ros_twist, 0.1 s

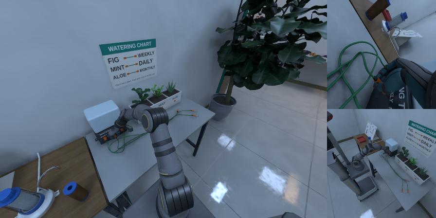R 578 54 55, 28 -3 -96, 11 99 0, 10, tips 12 27 104, 18 48 105, 3 50 105. Base. Camera 5 103 688, 59 -50 -63, -65 -76 0

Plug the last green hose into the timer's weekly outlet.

twist: {linear: {x: 0.000, y: 0.000, z: 0.000}, angular: {x: 0.00, y: 0.00, z: 0.00}}
gripper: {position: 0.000}
thumb: {thumb_x: 0.000, thumb_y: 0.000, thumb_z: 0.000}
index: {index_x: 0.000, index_y: 0.000, index_z: 0.000}
middle: {middle_x: 0.000, middle_y: 0.000, middle_z: 0.000}
cmd_vel: {linear: {x: 0.000, y: 0.000}, angular: {z: 0.00}}
